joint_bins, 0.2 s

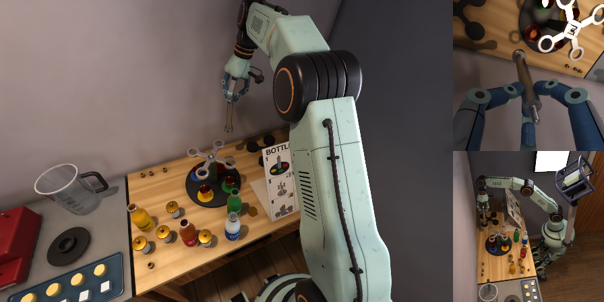R joints 13 34 51 15 88 -93, 600 -73 347, 6 22 -97, 17 96 23, 16, tips 0 -15 146, 15 8 146, -14 7 146. Torso joints 282. Base. Camera 46 179 712, 63 -26 -73, -39 -92 0

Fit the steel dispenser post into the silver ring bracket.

125 130 107 123 164 62 2 128 128 128 128 128 128 128 128 128 128 128 128 128
